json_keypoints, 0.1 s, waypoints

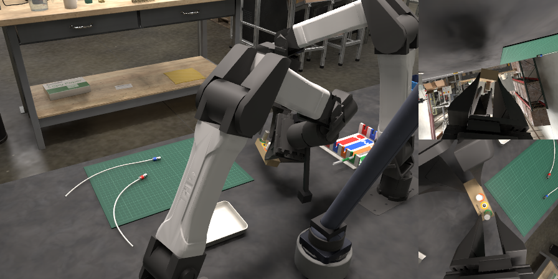R 324 -129 91, -7 48 -88, 51 77 38, 27. L 258 -99 57, 83 -7 -56, 31 88 36, 31. Camera -334 463 581, 73 -46 -51, -54 -84 -1
{"right": {"points": [332.3, -185.6, 196.2, 312.5, -146.8, 81.9, 336.4, -110.4, 99.8]}, "left": {"points": [158.4, -90.3, 124.0, 265.8, -76.0, 66.5, 249.7, -121.0, 48.0]}}

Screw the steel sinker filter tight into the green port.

{"right": {"points": [338.7, -155.8, 207.2, 331.7, -147.5, 85.4, 321.5, -103.4, 98.1]}, "left": {"points": [157.9, -90.9, 123.9, 264.0, -80.6, 64.9, 250.9, -117.7, 49.9]}}
